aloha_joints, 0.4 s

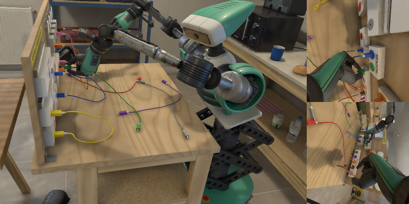R joints 150 79 -94 118 97 -63 -40, 555 -264 180, 66 -25 -71, 35 94 0, 18, tips 15 23 124, 15 70 125, 6 43 74, -10 40 66, -21 39 60. L joints 138 22 -101 69 98 -67 171, 746 23 146, 67 -64 -38, 0 -51 86, 2, tips 15 -33 125, 17 -56 126, 7 -45 63, -10 -43 56, -22 -42 51. Torso joints 89. Base. Camera 715 1016 569, -26 -83 -50, -96 25 9
[2.407, 0.382, -1.767, 1.207, 1.718, -1.165, 2.984, 0.02, 0.015, -0.033, 0.125, 0.017, -0.056, 0.126, 0.007, -0.045, 0.063, -0.010, -0.043, 0.056, -0.022, -0.042, 0.051, 2.614, 1.379, -1.636, 2.068, 1.699, -1.106, -0.697, 0.19, 0.015, 0.023, 0.124, 0.015, 0.070, 0.125, 0.006, 0.043, 0.074, -0.010, 0.040, 0.066, -0.021, 0.039, 0.060, 0.089, 0.000, 0.000, 0.000]

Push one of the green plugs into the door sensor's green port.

[2.387, 0.389, -1.757, 1.170, 1.712, -1.146, 2.919, 0.00, 0.016, -0.044, 0.122, 0.018, -0.046, 0.122, 0.006, -0.045, 0.063, -0.011, -0.043, 0.056, -0.022, -0.042, 0.051, 2.614, 1.380, -1.636, 2.067, 1.700, -1.105, -0.699, 0.19, 0.015, 0.023, 0.124, 0.015, 0.070, 0.126, 0.006, 0.043, 0.074, -0.010, 0.040, 0.066, -0.021, 0.039, 0.060, 0.089, 0.000, 0.000, 0.000]
